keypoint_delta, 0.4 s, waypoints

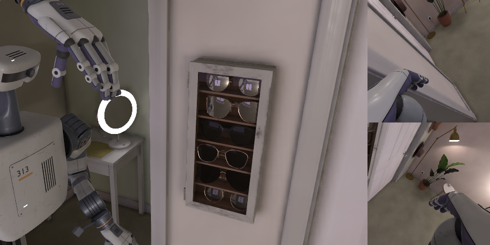R -164 165 556, 0 100 0, 93 0 -38, 96, tips 15 -12 123, 21 106 124, 4 106 125, -13 107 122, -28 104 102. L -196 883 887, 0 100 0, -93 0 38, 96, tips 15 12 123, 21 -106 124, 4 -106 125, -13 -107 122, -28 -104 102. Camera 1867, 1 38 92, 100 -3 0

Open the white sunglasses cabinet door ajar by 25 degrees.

R500500500510500496490500504i496500500m500456485r500458494l502476507
